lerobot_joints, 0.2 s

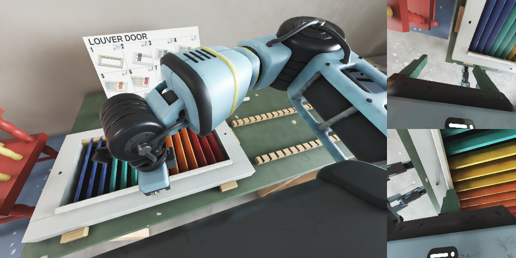R joints 132 9 -94 117 -81 83 17, 338 25 913, 0 -1 -100, 100 0 0, 0. L joints 147 79 -88 131 113 -107 55, 341 351 1029, 0 0 -100, 0 -100 0, 110. Torso joints 361. Base. Camera 204 -21 1256, 61 -18 -77, -28 -96 0
{"right_j1.pos": 131.9, "right_j2.pos": 8.9, "right_j3.pos": -94.3, "right_j4.pos": 117.2, "right_j5.pos": -81.0, "right_j6.pos": 83.1, "right_j7.pos": 17.3, "right_grip.pos": 0, "left_j1.pos": 147.0, "left_j2.pos": 79.3, "left_j3.pos": -88.2, "left_j4.pos": 130.9, "left_j5.pos": 112.9, "left_j6.pos": -107.5, "left_j7.pos": 55.3, "left_grip.pos": 100, "t1.pos": 360.6, "forward.pos": 0.0, "left.pos": 0.0, "turn_left.pos": 0.0}

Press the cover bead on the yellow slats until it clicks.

{"right_j1.pos": 131.3, "right_j2.pos": 8.8, "right_j3.pos": -95.0, "right_j4.pos": 117.2, "right_j5.pos": -81.9, "right_j6.pos": 82.7, "right_j7.pos": 17.5, "right_grip.pos": 0, "left_j1.pos": 147.0, "left_j2.pos": 79.3, "left_j3.pos": -88.2, "left_j4.pos": 130.9, "left_j5.pos": 112.8, "left_j6.pos": -107.5, "left_j7.pos": 55.3, "left_grip.pos": 100, "t1.pos": 360.6, "forward.pos": 0.0, "left.pos": -0.2, "turn_left.pos": 0.0}
